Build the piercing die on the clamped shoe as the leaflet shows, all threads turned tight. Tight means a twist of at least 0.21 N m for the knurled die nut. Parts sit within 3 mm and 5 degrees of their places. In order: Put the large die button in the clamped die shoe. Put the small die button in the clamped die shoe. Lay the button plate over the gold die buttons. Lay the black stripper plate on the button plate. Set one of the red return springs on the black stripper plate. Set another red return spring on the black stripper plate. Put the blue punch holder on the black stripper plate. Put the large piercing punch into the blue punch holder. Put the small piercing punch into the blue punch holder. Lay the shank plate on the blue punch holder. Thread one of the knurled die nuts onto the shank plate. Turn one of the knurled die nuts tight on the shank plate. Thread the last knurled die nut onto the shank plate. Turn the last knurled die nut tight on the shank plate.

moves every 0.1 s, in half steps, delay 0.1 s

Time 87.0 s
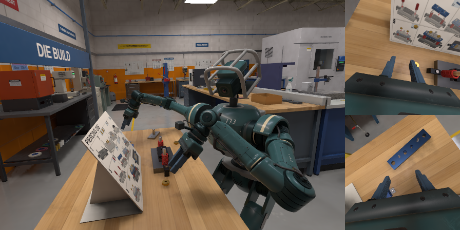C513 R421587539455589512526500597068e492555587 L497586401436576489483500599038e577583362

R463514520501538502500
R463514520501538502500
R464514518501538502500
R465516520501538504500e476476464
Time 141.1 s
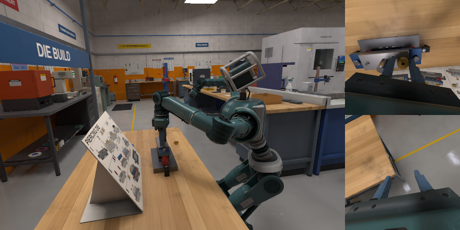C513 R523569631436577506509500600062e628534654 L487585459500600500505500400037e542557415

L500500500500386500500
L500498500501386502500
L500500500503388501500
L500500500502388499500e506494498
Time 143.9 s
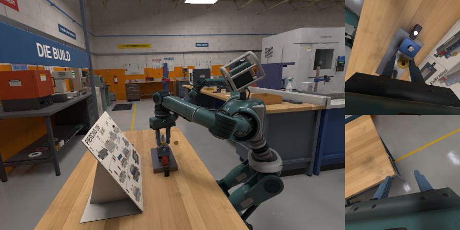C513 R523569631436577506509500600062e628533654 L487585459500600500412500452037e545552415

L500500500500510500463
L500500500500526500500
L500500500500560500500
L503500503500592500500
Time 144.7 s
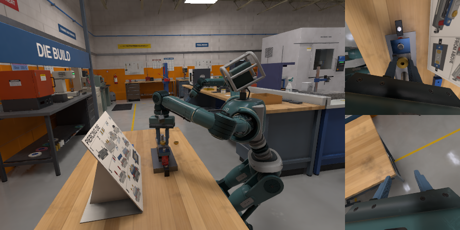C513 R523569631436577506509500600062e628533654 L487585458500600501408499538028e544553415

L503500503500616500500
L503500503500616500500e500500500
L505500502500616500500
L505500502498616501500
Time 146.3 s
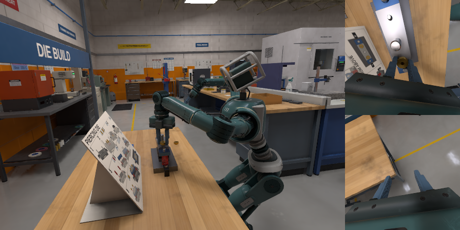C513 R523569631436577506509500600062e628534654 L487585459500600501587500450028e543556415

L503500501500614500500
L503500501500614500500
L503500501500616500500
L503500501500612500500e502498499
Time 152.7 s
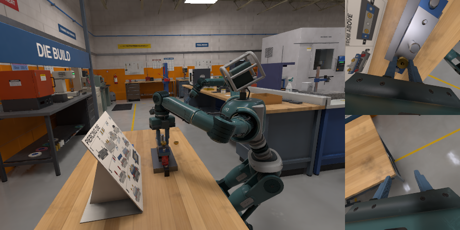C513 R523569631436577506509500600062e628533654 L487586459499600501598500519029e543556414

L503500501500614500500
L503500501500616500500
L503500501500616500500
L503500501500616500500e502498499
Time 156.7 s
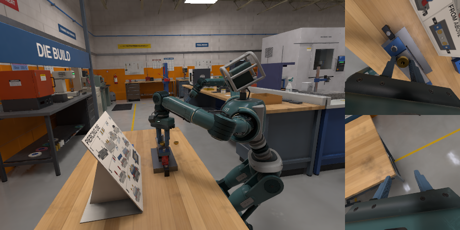C513 R523569631436577506509500600062e628534654 L487586459500600500412500547037e544554415

L500500500502388499500
L500500500500390500500
L500500500500400500500
L500500500500418500500e503492501
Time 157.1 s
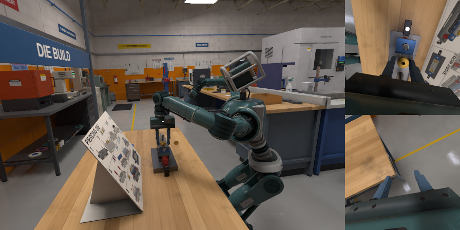C513 R523569631436577506509500600062e628533654 L487586459500600501404500472037e544553414

L500500500500452500500
L500500500500482500500
L500500500
hold
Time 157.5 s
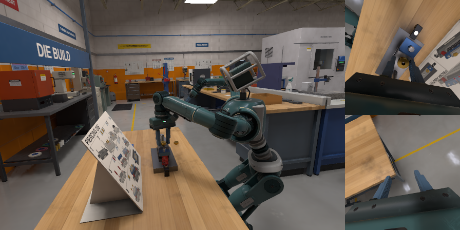C513 R523569631436577506509500600062e628534654 L487586459500600500412500452037e545552415

L500500500500504500463
L500500500500510500500
L500500500500524500500
L503500503500560500500
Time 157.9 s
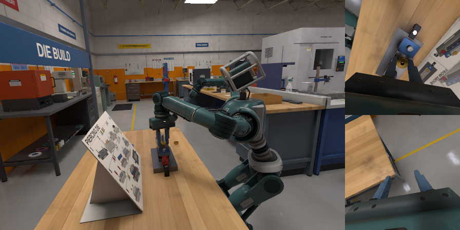C513 R523569631436577506509500600062e628534654 L487586458500600500409500459029e545553415

L503500503500594500500
L503500503500612500500
L503500503500614500500e500500500
L503500503500614500500
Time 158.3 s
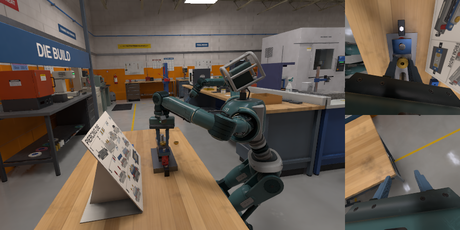C513 R523569631436577506509500600062e628534654 L487586458500600501404500529029e544554414

L503500503500614500500
L503500503500616500500
L505500502500616500500
L505500502500616500500e502500499
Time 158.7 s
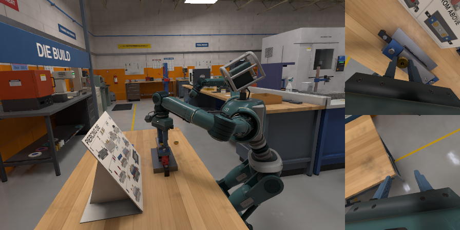C513 R523569631436577506509500600062e628534654 L487586459500600501456499590029e544555415

L505500502500614500500
L505500502500616500500
L505500502497616499500
L505500502497616499500
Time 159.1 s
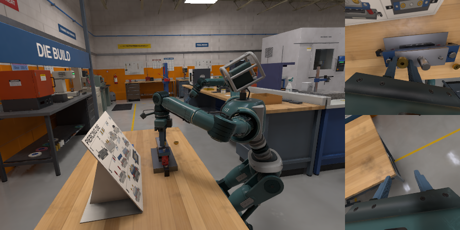C513 R523569631436577506509500600062e628534654 L487586459499600500535500594029e544555414

L504500500499614498500e500500500
L503500501499616498500
L503500501499616498500
L503500501500614500500
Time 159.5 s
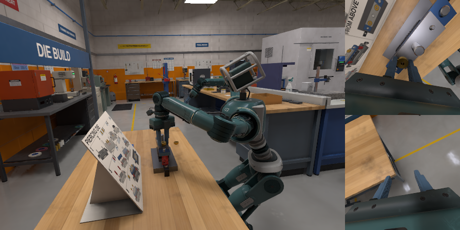C513 R523569631436577506509500600062e628534654 L487586459500600500592500538028e543556415

L503500501500614500500e500498500
L503500501500614500500
L503500501500616500500
L503500501500616500500
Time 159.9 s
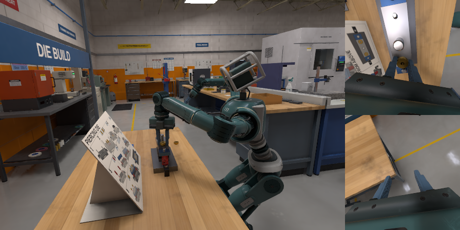C513 R523569631436577506509500600062e628533654 L487586459500600501591501459028e543556414

L503500501498616501500
L503500501498616501500
L503500501500616500500e502498499
L503500501499616498500
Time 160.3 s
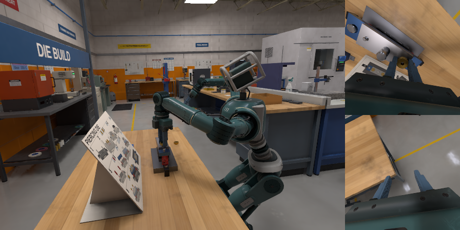C513 R523569631436577506509500600062e628533654 L487586459499600501533501406028e543557414

L503500501499614498500
L503500501500598500500
L503500501500576500500
L503498501500544500500
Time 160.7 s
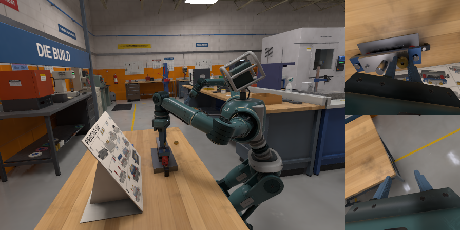C513 R523569631436577506509500600062e628534654 L487586459500600501465501406028e543558414

hold
hold
hold
L503498503500494500510
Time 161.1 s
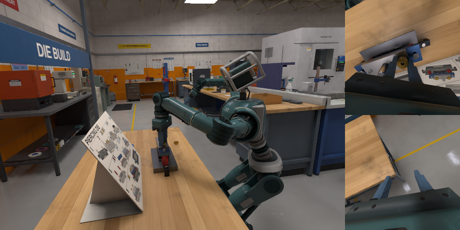C513 R523569631436577506509500600062e628534654 L487586459500600501459501409028e543558414

L503498503500480500509
L501500502500444500500
L499502498499410498500e503490501
L499500498499392498500
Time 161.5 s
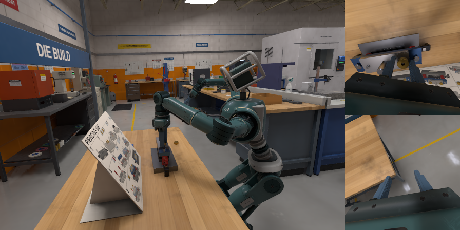C513 R523569631436577506509500600062e628534654 L487586459500600501495501400037e543557414

L500498500500386500500
L500500500503388501500
L500502500503388501500
L500500500502386499500
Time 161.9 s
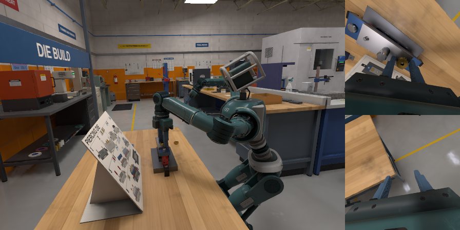C513 R523569631436577506509500600062e628534654 L487586459499600501569501428037e543557414

L500500500500386500500e501490502
L500500500500386500500
L500500500500388500500
L500500500502388499500
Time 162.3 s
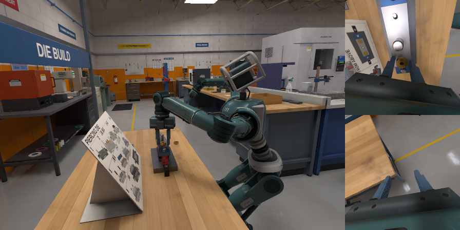C513 R524569631436577506509500600062e628533654 L487586459500600500600500501037e543556414

L500500500502386499500
L500500500502388499500e504496499
L500500500500388500500
L500498500500388500500
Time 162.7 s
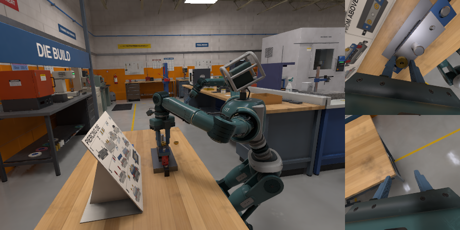C513 R523569631436577506509500600062e628533654 L487586459500600501568499573037e543555414

L500500500500386500500e503492501
L500500500500388500500
L500500500500388500500
L500500500500388500500
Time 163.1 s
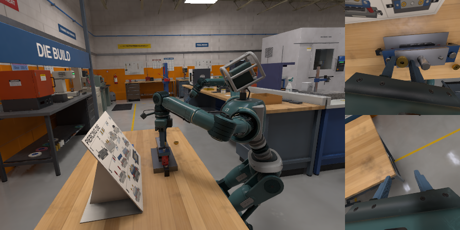C513 R524569631436577506509500600062e628534654 L487586459500600500494500600037e544555415

L500500500500386500500
L500500500500386500500e504494499
L500500500502386499500
L500500500502386499500
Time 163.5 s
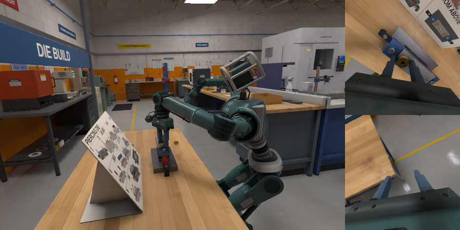C513 R523569631436577506509500600062e628533654 L487586459500600501423500564037e544554414

L500502500500388500500
L500500500500388500500e503492501
L502500499500390500500
L500498500500400500500
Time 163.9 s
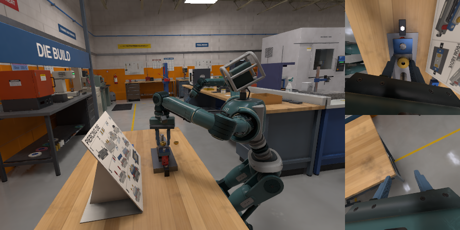C513 R524569631436577506509500600062e628534654 L487586459500600501401500489037e545553414

L500500500500418500500
L500500500500452500500
hold
hold
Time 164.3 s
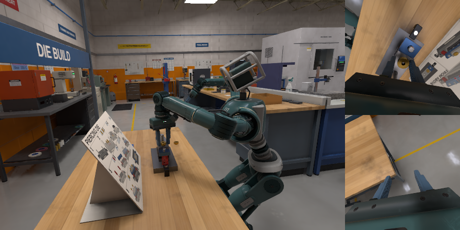C513 R524569631436577506509500600062e628534654 L487586459500600500412500452037e544553414

hold
L500500500502510499463
L500500500500524500500
L500500500500558500500
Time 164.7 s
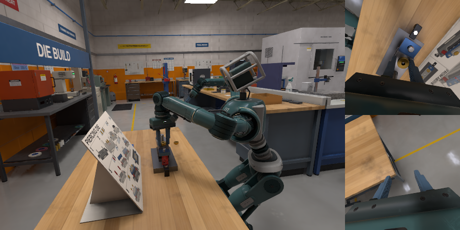C513 R523569631436577506509500600062e628534654 L487586458500600501409500459029e544553414

L503500503500592500500e500500500
L503500503500612500500
L503500503500616500500
L503500503500616500500
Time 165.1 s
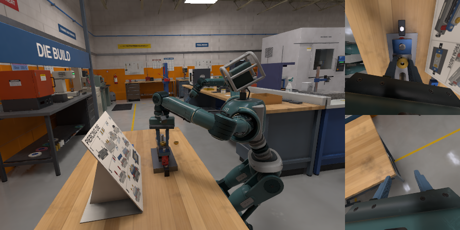C513 R523569631436577506509500600062e628534654 L487586458500600501404500529029e544554414

L503500503500614500500e500500500
L505500502500614500500
L505500502500614500500
L505500502500616500500
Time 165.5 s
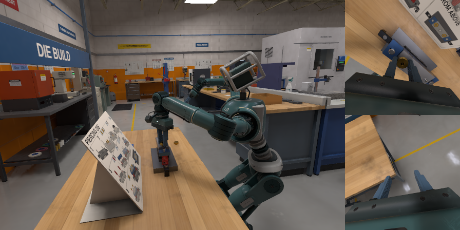C513 R523569631436577506509500600062e628534654 L487586459500600501454499589029e544555414

L505500502498616501500e500500500
L505500502498614501500
L505500502497612499500
L505500502497614499500
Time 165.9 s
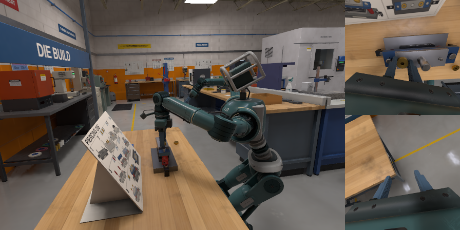C513 R523569631436577506509500600062e628533654 L487586459499600501533500594029e544555414

L504500500497614499500
L504500500499616498500e500500500
L504500500497614499500
L504500500498612501500
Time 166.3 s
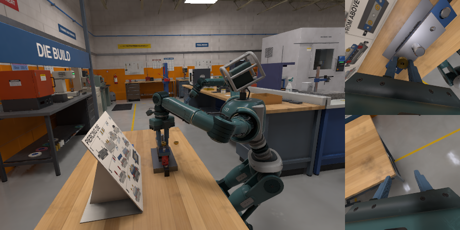C513 R523569631436577506509500600062e628534654 L487586459500600501591500541029e543556414

L504500500498614501500
L504500500500616500500
L504500500500614500500e502498499
L503500501498614501500
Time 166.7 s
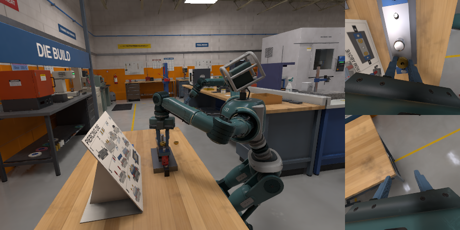C513 R523569631436577506509500600062e628533654 L487586459500600501593501463028e543557414

L503500501498614501500
L503500501500614500500
L503500501499614498500
L502500499498600501500
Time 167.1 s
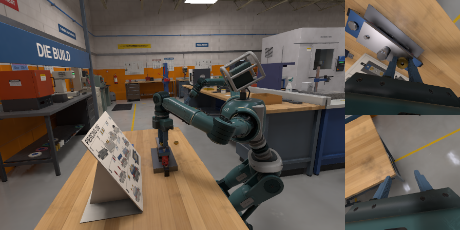C513 R524569631436577506509500600062e628533654 L487586459500600501538501408029e543557414

L500500500500576500500e504496499
L500500500500544500500
hold
L501500502500506500500
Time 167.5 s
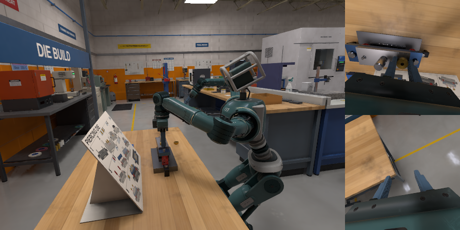C513 R524569631436577506509500600062e628534654 L487586459500600501504501400029e543557414

hold
L499500503500504500514
hold
L500500500
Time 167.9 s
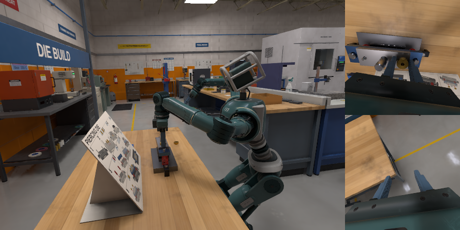C513 R524569631436577506509500600062e628534654 L487586459500600501503501400042e543557414

L501500497500500500500
hold
hold
hold
L500484500
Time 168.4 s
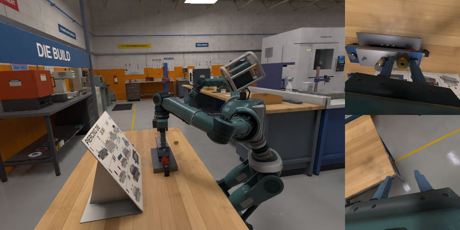C513 R523569631436577506509500600062e628534654 L487586459500600501503501400043e543557414

L500468500500496500500
L501456502500482500500
L501456504500468500500
L505454507500462500500
